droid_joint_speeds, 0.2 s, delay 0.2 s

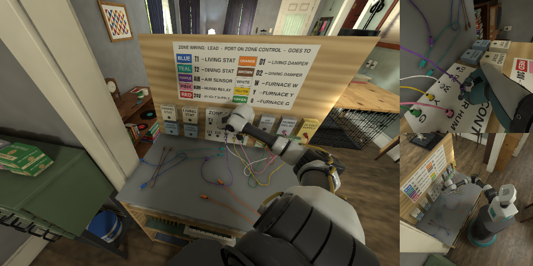R joints 0 68 102 49 -55 -42, 477 -576 1068, 28 -64 -71, 75 61 -25, 0, tips 16 38 124, 20 60 126, 7 45 62, -10 43 56, -22 41 51. Torso joints 440. Base. Head -38 39. Camera 59 -59 1554, 61 -47 -63, -61 -79 0

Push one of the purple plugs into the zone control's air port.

[0.02, -0.04, -0.02, -0.02, -0.01, -0.03, 1.00, -0.002, -0.024, 0.010, -0.003, 0.025, 0.010, 0.000, 0.000, 0.000, 0.000, 0.000, 0.000, 0.000, 0.000, 0.000, 0.000, 0.000, 0.000, 0.00, 0.00, 0.00]
